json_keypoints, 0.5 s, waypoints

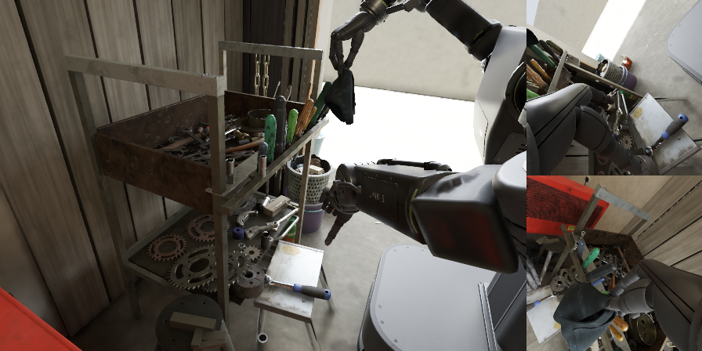R 414 19 817, -1 0 -100, 83 56 -1, 0, tips 13 35 106, 15 46 106, 3 40 105, -11 38 102, -24 40 92. L 345 202 529, 27 0 -96, -17 98 -5, 81, tips 13 11 103, 18 -89 104, 3 -89 105, -11 -90 102, -23 -88 86. Camera 256 725 921, 39 -79 -48, -89 -46 4
{"right": {"points": [414.8, 19.7, 937.0, 405.5, 13.5, 817.1, 422.1, 24.6, 817.0], "thumb": [13.3, 34.8, 105.7], "index": [15.4, 45.7, 106.2], "middle": [2.7, 40.1, 105.4], "ring": [-10.5, 38.0, 101.9], "little": [-23.6, 39.9, 91.9]}, "left": {"points": [313.0, 201.9, 644.2, 336.1, 251.3, 526.0, 353.7, 152.3, 531.0], "thumb": [12.7, 10.7, 103.2], "index": [17.9, -88.9, 104.3], "middle": [3.0, -89.5, 105.0], "ring": [-10.9, -90.2, 101.7], "little": [-23.5, -87.9, 85.7]}}

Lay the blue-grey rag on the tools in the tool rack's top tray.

{"right": {"points": [539.4, 17.1, 987.0, 529.9, 12.4, 867.1, 548.3, 20.3, 867.0], "thumb": [16.7, 68.5, 87.6], "index": [14.9, 22.7, 95.9], "middle": [4.1, 32.5, 100.8], "ring": [-10.5, 39.0, 102.2], "little": [-23.5, 40.2, 91.9]}, "left": {"points": [313.2, 202.0, 645.3, 336.6, 251.5, 527.2, 354.1, 152.6, 532.1], "thumb": [12.6, 11.0, 103.3], "index": [17.7, -88.4, 104.6], "middle": [3.1, -89.7, 105.0], "ring": [-10.9, -90.4, 101.7], "little": [-23.8, -88.5, 85.2]}}
